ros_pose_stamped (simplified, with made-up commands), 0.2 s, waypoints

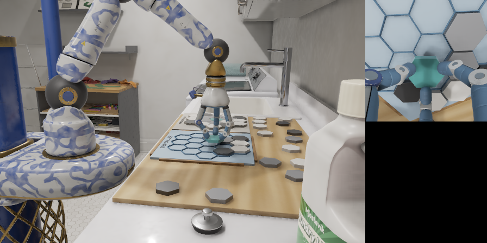R 470 134 62, 1 0 -100, 89 46 1, 36, tips 0 -25 146, 23 13 146, -24 13 146. Base. Camera 526 -784 328, -16 96 -24, 99 17 0
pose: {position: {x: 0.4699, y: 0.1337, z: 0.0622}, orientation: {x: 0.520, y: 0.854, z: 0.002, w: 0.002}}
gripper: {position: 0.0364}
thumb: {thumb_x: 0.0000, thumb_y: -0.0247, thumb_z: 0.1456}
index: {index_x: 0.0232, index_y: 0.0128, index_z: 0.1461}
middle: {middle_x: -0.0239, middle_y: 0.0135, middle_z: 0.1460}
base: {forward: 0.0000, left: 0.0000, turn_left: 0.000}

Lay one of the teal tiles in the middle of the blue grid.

pose: {position: {x: 0.4560, y: 0.1527, z: 0.0589}, orientation: {x: 0.506, y: 0.862, z: 0.004, w: 0.001}}
gripper: {position: 0.0220}
thumb: {thumb_x: 0.0000, thumb_y: -0.0058, thumb_z: 0.1366}
index: {index_x: -0.0018, index_y: -0.0013, index_z: 0.1321}
middle: {middle_x: 0.0011, middle_y: -0.0006, middle_z: 0.1320}
base: {forward: 0.0002, left: 0.0000, turn_left: 0.000}
